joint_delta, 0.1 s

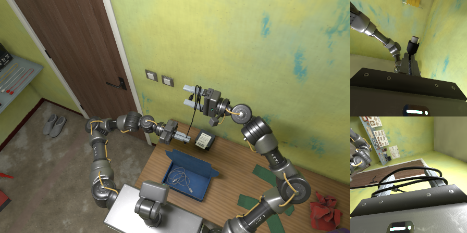R joints 129 31 -82 89 -8 32 -141, 460 26 1018, 1 100 0, 0 0 100, 79. L joints 78 44 -59 126 -23 11 96, 435 15 709, 0 -100 -1, 100 0 0, 3. Torso joints 934. Base. Camera -61 -196 1793, 46 25 -85, 41 -91 -5

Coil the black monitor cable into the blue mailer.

R500501500502500499500501 L500497498488500508479497 B500500500
